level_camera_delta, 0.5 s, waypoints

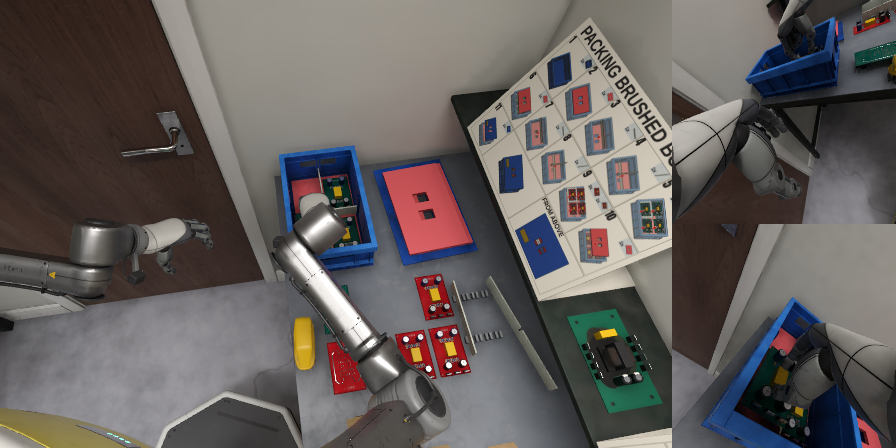R -53 868 466, 1 100 2, -16 -2 99, 13, tips 15 30 134, 16 71 135, 7 49 68, -11 47 60. L -332 866 388, 5 100 -4, -68 0 -74, 81, tips 11 -3 134, 25 -99 135, 7 -100 135, -12 -100 131. Base. Camera 1766, 0 88 48, 100 0 0

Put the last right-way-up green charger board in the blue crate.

R500554500500500500487t500500499i500500501m500499500r500499500 L500500500500500500501t500501500i500500500m500500500r500500500 B500500500
